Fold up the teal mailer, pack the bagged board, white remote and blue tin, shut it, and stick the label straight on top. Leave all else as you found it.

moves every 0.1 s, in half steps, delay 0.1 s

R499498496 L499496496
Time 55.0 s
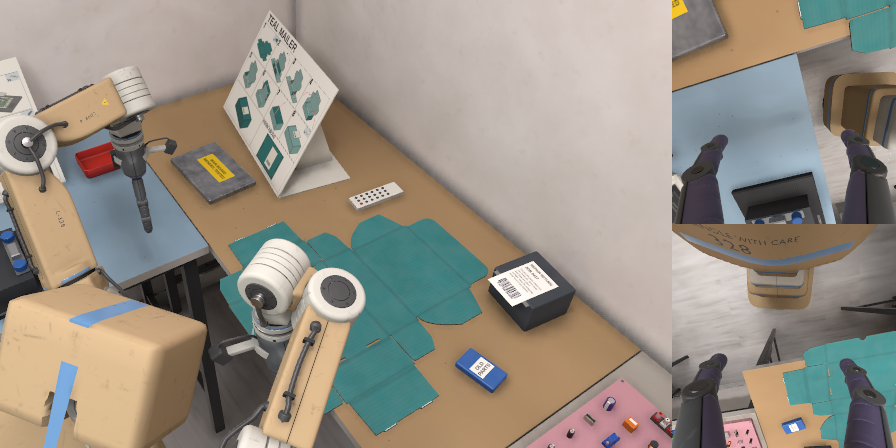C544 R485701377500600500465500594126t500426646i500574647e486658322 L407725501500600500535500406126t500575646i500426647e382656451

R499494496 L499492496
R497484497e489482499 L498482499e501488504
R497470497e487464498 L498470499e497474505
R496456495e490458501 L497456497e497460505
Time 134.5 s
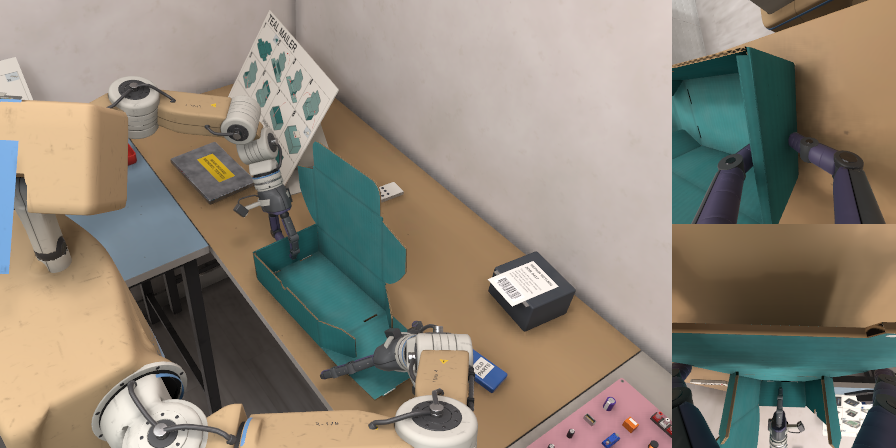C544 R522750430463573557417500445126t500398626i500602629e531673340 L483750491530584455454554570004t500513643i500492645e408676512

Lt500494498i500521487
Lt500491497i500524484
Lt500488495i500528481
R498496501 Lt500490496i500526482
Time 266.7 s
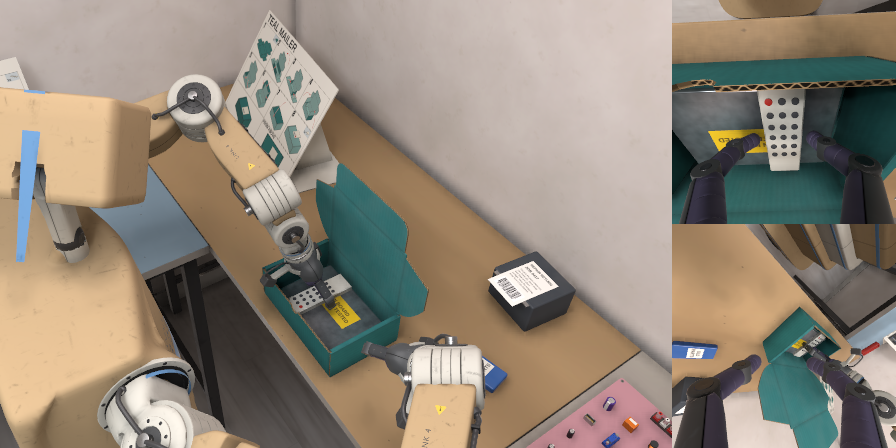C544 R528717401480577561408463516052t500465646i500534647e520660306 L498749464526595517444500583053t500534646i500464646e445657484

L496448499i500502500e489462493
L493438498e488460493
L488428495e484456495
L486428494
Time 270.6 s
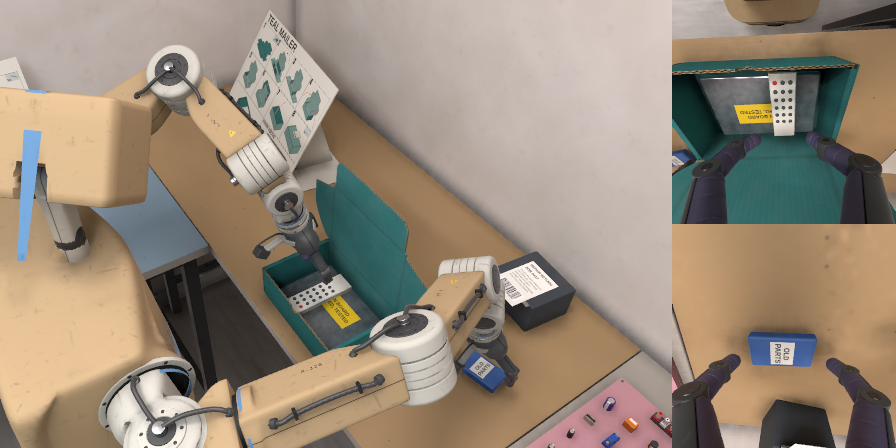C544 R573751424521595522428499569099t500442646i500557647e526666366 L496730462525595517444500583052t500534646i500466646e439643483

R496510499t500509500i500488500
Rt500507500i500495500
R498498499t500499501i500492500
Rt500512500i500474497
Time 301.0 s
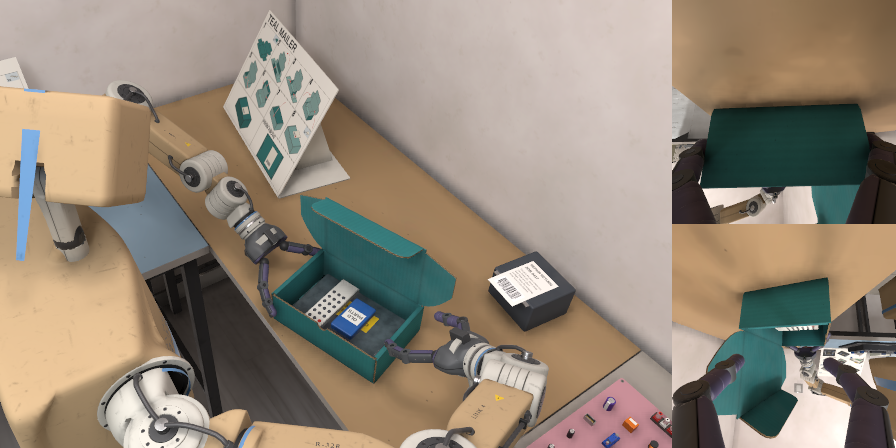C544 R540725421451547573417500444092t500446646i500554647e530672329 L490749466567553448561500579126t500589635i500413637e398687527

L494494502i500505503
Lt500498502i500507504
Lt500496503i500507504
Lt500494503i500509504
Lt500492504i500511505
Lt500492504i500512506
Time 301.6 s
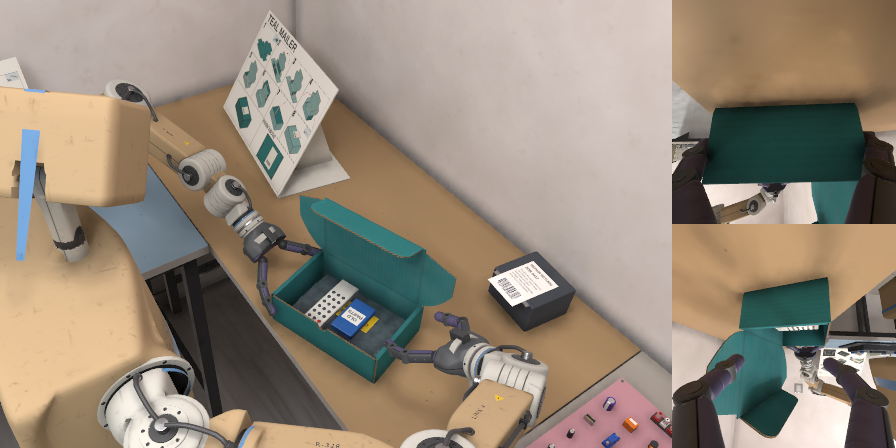C544 R540725421451547573417500444092t500446646i500554647e530672329 L489748467567553448561500579126t500587638i500416639e397687527

Lt500492504i500513506
Lt500491505i500515507
Li500517507
Lt500490505i500518507
Lt500489506i500519508
Lt500488506i500520508
Lt500487506i500522508 B500499501
R496498499 L496498501t500486506i500523508 B500498502
R493498498500502500500 L496498501500502500500t500485507i500525509 B500496503
R493496498 L497498503i500527509 B500495505
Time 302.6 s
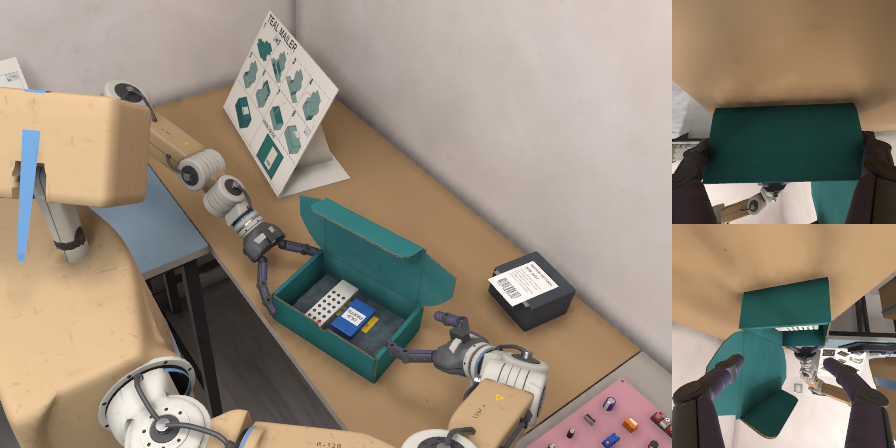C544 R540725422451547573417500444092t500446646i500554647e530672329 L489748467567553448561500579126t500586638i500416639e396687527

R491496497500504500500 L497496503500502500500t500484507i500528509 B501493507
R489496499 L495498504500504500500t500483507i500529509 B501492508
R491498499500504500500 L495498506500504500500t500482508i500531510 B501490509
R489498497500504500500 L495498506500504500500t500482508i500532510 B500489510
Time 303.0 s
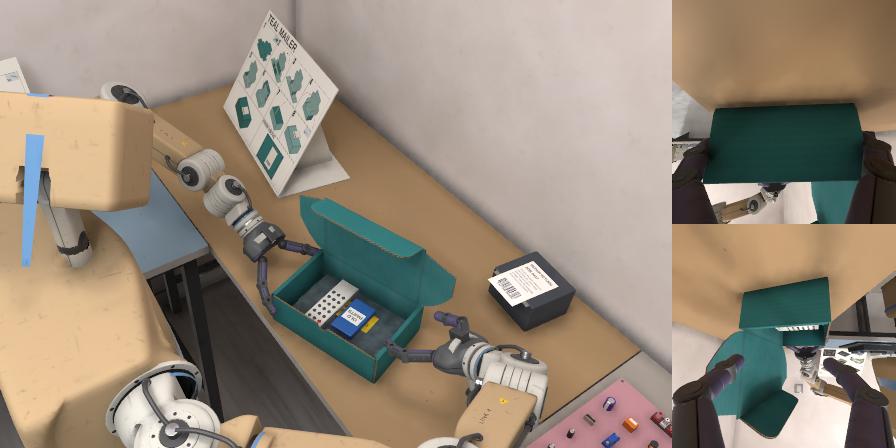C544 R540725422451547573417499444092t500446646i500554647e533672327 L489749467567553448562500579126t500586638i500417639e395686524

R487498498500504500500 L496496507500504500500t500481508i500534510 B501488512
R484496496500504500500 L494496508500506500500t500480508i500535510 B501487513
R485498498500506500500 L497498509500506500500t500479509i500537510 B501486513
R485496498500506500500 L494498508500506500500 B501485514
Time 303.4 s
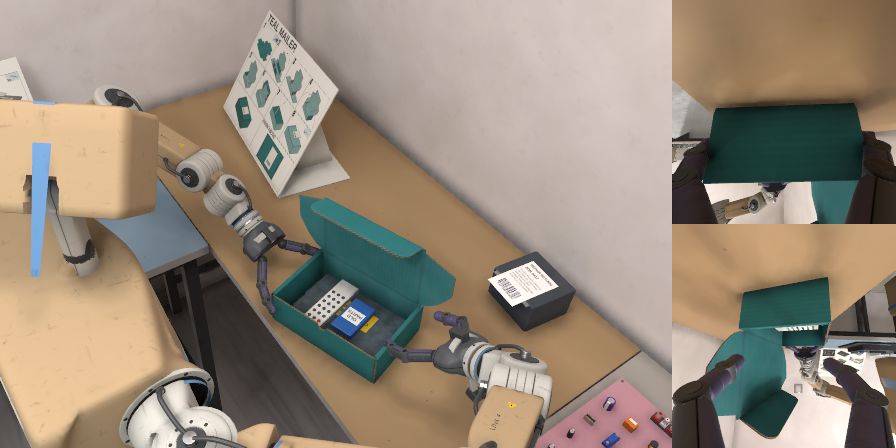C544 R540725422451548573417499444092t500446646i500554647e538673324 L489748467567553448562500579126t500586638i500417640e394686520

R484496496500506500500 L494498508500506500500 B501484515
R482498497500506500500 L495498510500506500500 B501484516
R482498497500506500500 L494498508500506500500 B501484516
R483496499502506499500 L493498511500506500500 B501483517
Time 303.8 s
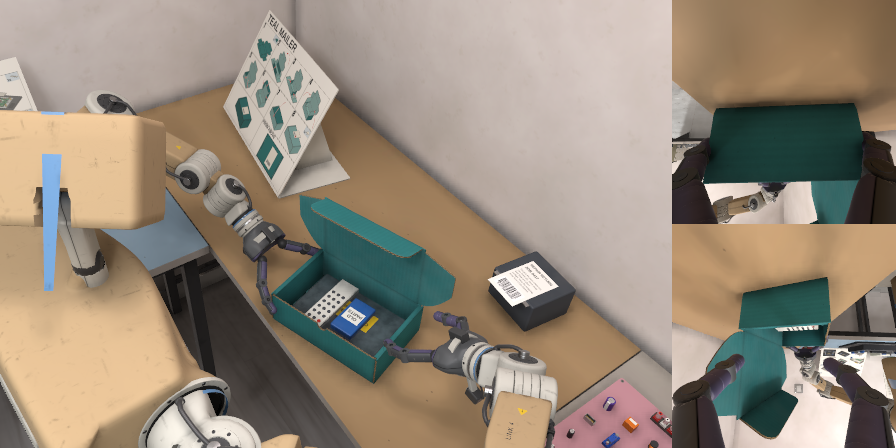C544 R539725422451548573417499444092t500446646i500554647e544673320 L489748467567553448562500579126t500586638i500417640e392685514

R483496499502506499500 L493498511500506500500 B501482517
R482496497500508500500 L493498511500506500500e506490500 B501482517
R484498496500508500500 L495498510500506500500t500480508i500535510 B501483516
R483498499500506500500 L495496510500506500500 B501484516
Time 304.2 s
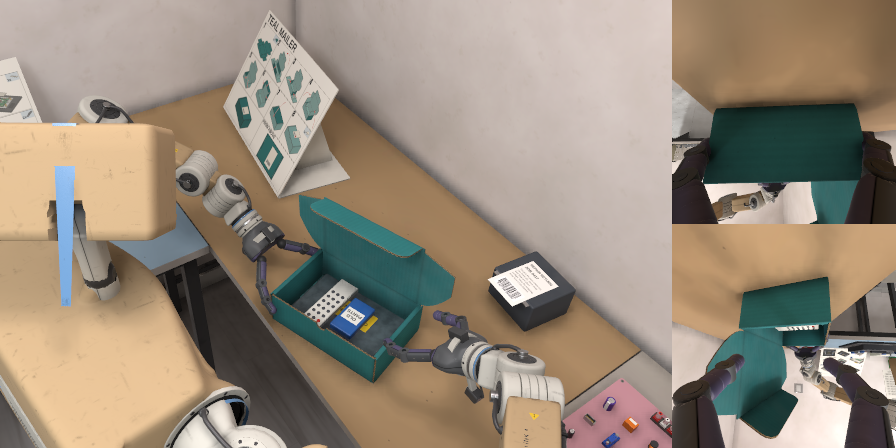C544 R540725422451547573417500445092t500446646i500554647e551674318 L489748467567553448561500579126t500586638i500417640e391684507

R483498499500506500500 L495498510500506500500 B501484516
R482496497500506500500 L494498508500506500500 B501484515
R484496496500506500500 L494496508500506500500i500536510 B501485514
R485498498500504500500 L494496508 B501485514
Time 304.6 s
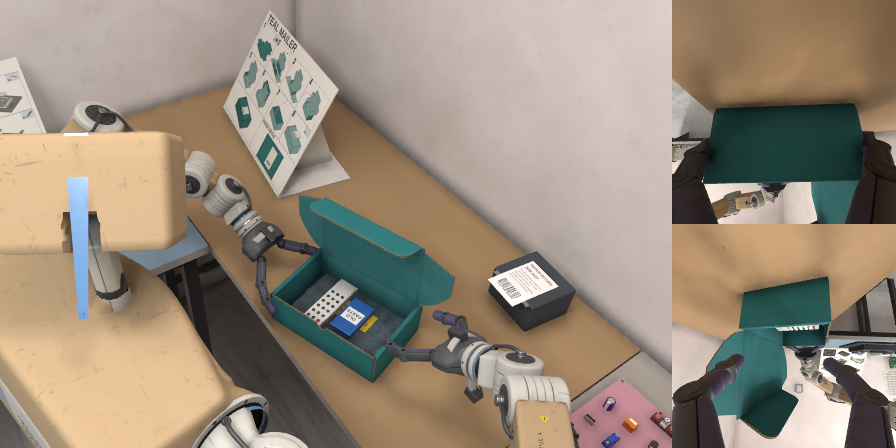C544 R539725422451547573417499444092t500446646i500554647e559674316 L488749467567553448561500579126t500586638i500417640e391683501

R487498500500504500500 L494498508500504500500 B501487512
R485496498500504500500 L494498508500504500500 B501488512
R487496498500504500500 L495496506500504500500 B501489511
R489496499500504500500 L495498506500504500500 B501490509
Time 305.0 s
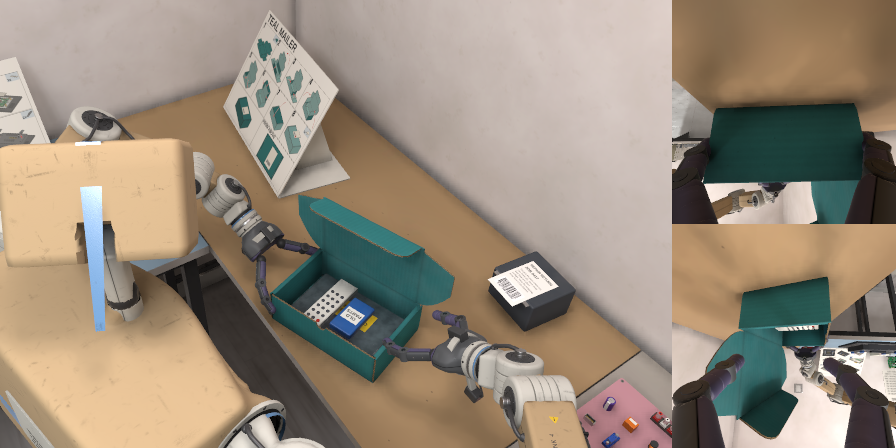C544 R539725422450547573417499444092t500446646i500554647e565675316 L488749467567553448561500579126t500586638i500417640e391682496

R491496499 L495498506 B501491508
R491498499500502500500 L497498503500502500500 B500493507
R493498498500502500500 L497496503t500480508i500537510 B500495505
B500496504
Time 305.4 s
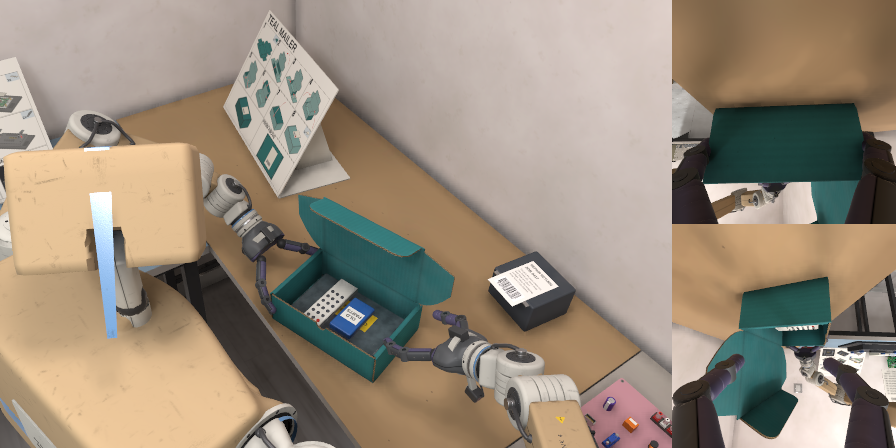C544 R539725422450547573417499444092t500446646i500554647e569675316 L488748467567553448561500579126t500586638i500417640e391682492

R496498499
hold
hold
hold
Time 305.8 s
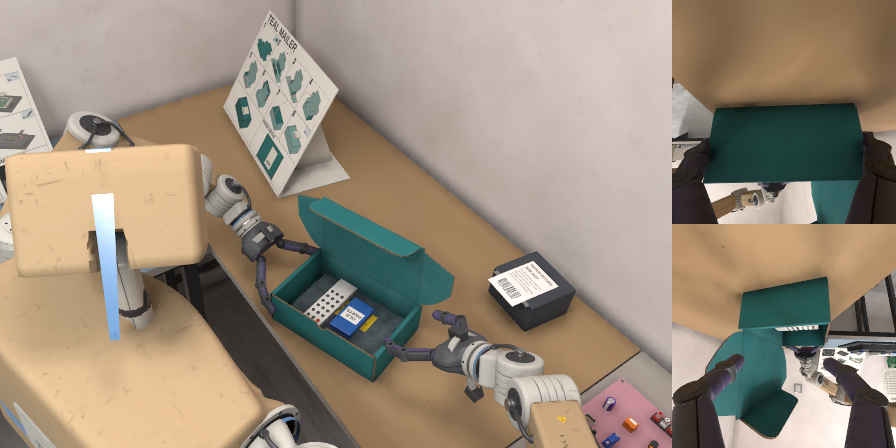C544 R539725422450547573417499444092t500446646i500554647e570675316 L488748467567553448561500579126t500586638i500417640e391682491

hold
R505498496 L488496508
R512498492 L476492518
R520496490 L469490522
R526496490 L468486520t500477509i500542510
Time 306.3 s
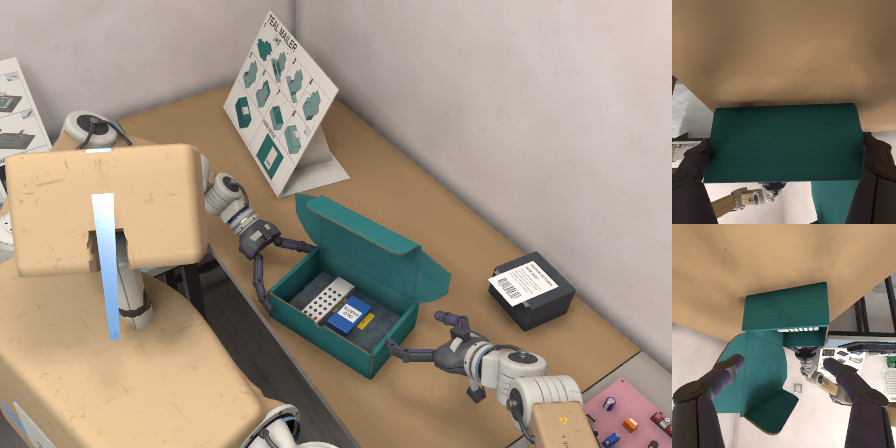C544 R540725422450547572417499444092t500446646i500554647e570675315 L486748469567553448561500579126t500586638i500417640e389682491

R525496494 L469484507t500475509i500545510
R523498499 L469482493i500546510
R519496509500492500500 L466478479
R522496518500484500500 L467474474
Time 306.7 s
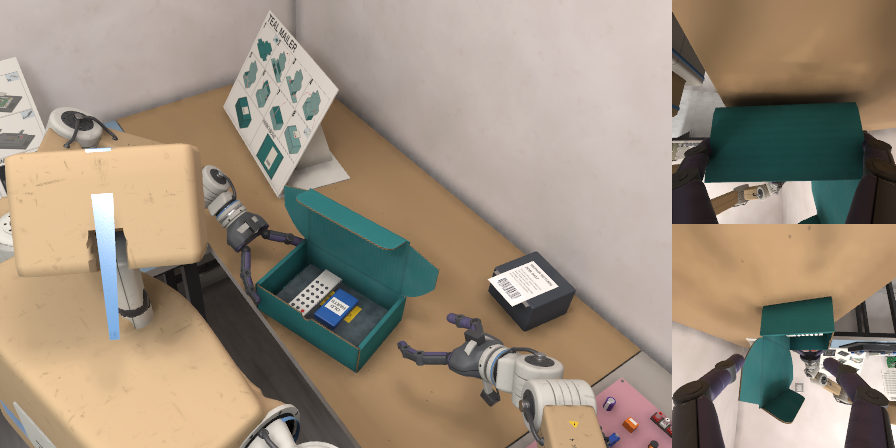C544 R546725421450547572418499443092t500446646i500554647e570675316 L479745471567553449560500580126t500586638i500418640e381679491

R530496529500474500500 L477474478
R534498536502468499500 L488472487
R534496536502466499500 L498466494
R530494531501468498500 L505460496
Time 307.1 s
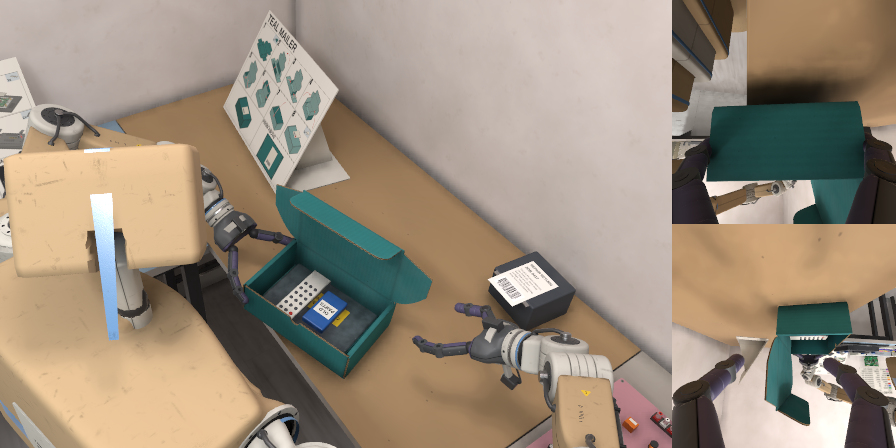C544 R552725426438547563428499430092t500446646i500554647e571674328 L475741467568553449560500580126t500586638i500418640e376677490

R520494517499480498500 L509460495
R509494508499490498500 L509464495500502500500
L509474495
L511484496
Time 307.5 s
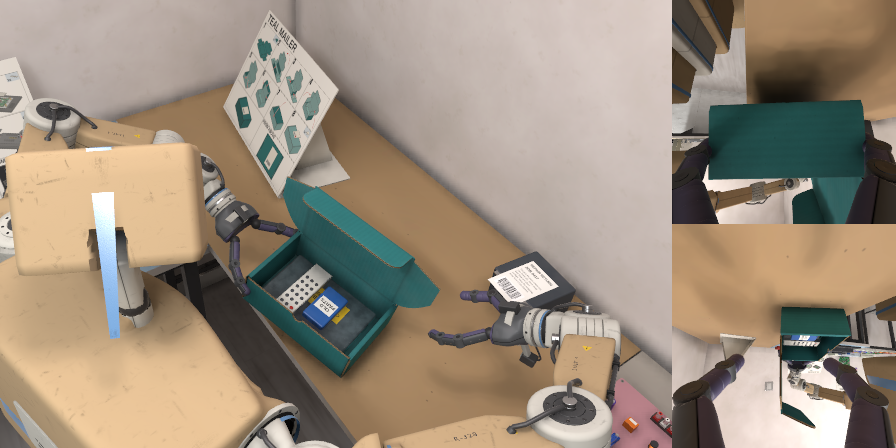C544 R556724431429547552441500419092t500446646i500554647e568672344 L477733467567553448561501579126t500586638i500418640e377674490

L512494498502500499500
L513498500502500501500
L511500501504498505500
L513500500506498505500
